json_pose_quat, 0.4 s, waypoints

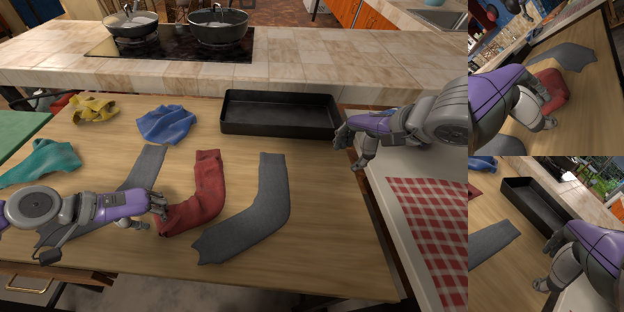R 479 -259 952, 0 0 -100, 98 19 0, 50, tips 15 15 124, 21 79 125, 4 80 125, -13 80 122. L 379 197 822, 10 -23 -97, -41 87 -25, 30, tips 15 -24 125, 21 -69 126, 4 -69 126, -13 -69 121. Base. Head 0 49. Camera 167 0 1304, 66 0 -75, 0 -100 0
{"right": {"position": [0.479, -0.259, 0.952], "rotation": [0.000, 0.637, 0.771, 0.000], "gripper": 0.050, "thumb": [0.015, 0.015, 0.124], "index": [0.021, 0.079, 0.125], "middle": [0.004, 0.080, 0.125], "ring": [-0.013, 0.080, 0.122]}, "left": {"position": [0.379, 0.197, 0.822], "rotation": [0.024, -0.218, 0.968, -0.126], "gripper": 0.030, "thumb": [0.015, -0.024, 0.125], "index": [0.021, -0.069, 0.126], "middle": [0.004, -0.069, 0.126], "ring": [-0.013, -0.069, 0.121]}, "base": [0.000, 0.000, 0.000], "head": [0.001, 0.850]}

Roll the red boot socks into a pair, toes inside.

{"right": {"rotation": [0.001, 0.638, 0.770, 0.000], "thumb": [0.015, 0.014, 0.124], "ring": [-0.013, 0.081, 0.122]}, "left": {"position": [0.381, 0.195, 0.819], "rotation": [0.020, -0.218, 0.971, -0.099], "ring": [-0.013, -0.070, 0.121]}, "head": [0.002, 0.849]}
